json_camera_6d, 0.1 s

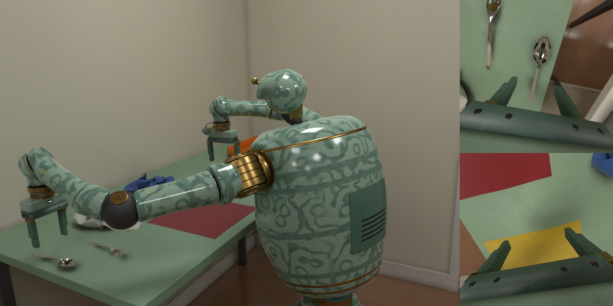R -22 25 1635, 6 97 25, -85 -8 52, 110. L -493 230 1123, 5 97 24, -54 23 -81, 75. Base. Camera 548, -5 -97 -24
{"right": {"position": [-0.022, 0.025, 1.635], "rotation": [-0.522, 0.242, -0.818, -0.851, -0.077, 0.520], "gripper": 0.110}, "left": {"position": [-0.493, 0.230, 1.123], "rotation": [0.842, 0.088, -0.532, -0.537, 0.230, -0.812], "gripper": 0.075}, "base": [0.000, 0.000, 0.000]}

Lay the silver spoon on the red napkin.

{"right": {"position": [-0.022, 0.025, 1.635], "rotation": [-0.522, 0.243, -0.818, -0.851, -0.077, 0.520], "gripper": 0.110}, "left": {"position": [-0.494, 0.248, 1.129], "rotation": [0.847, 0.084, -0.526, -0.529, 0.234, -0.815], "gripper": 0.057}, "base": [0.000, 0.000, 0.000]}
